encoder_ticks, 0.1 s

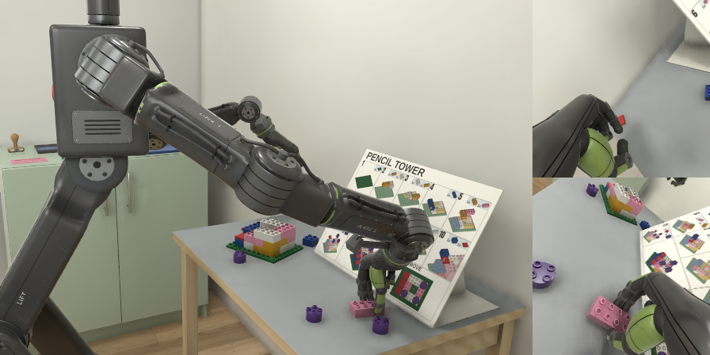R joints 55 32 -68 42 108 -69 -96, 534 -249 22, 0 0 -100, 1 100 0, 31, tips 15 22 124, 23 68 125, 6 68 125, -10 41 66, -21 39 60. L joints 18 44 -15 105 38 -72 16, 504 316 145, 1 0 -100, -100 10 -1, 2, tips 18 -35 107, 18 -60 108, 6 -43 74, -10 -40 66, -22 -39 60. Torso joints 471. Base. Camera 68 -1175 549, 24 94 -26, 97 -24 3
2675,2412,1276,2521,3278,1262,956,31,15,22,124,23,68,125,6,68,125,-10,41,66,-21,39,60,2249,2543,1883,3247,2480,1232,2235,2,18,-35,107,18,-60,108,6,-43,74,-10,-40,66,-22,-39,60,471,0,0,2048

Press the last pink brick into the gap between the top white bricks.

2675,2413,1276,2522,3277,1262,957,30,15,21,124,23,63,125,6,68,125,-10,41,66,-21,39,60,2249,2543,1883,3247,2480,1232,2235,1,18,-35,107,18,-60,108,6,-43,75,-10,-40,66,-22,-39,60,471,0,0,2048
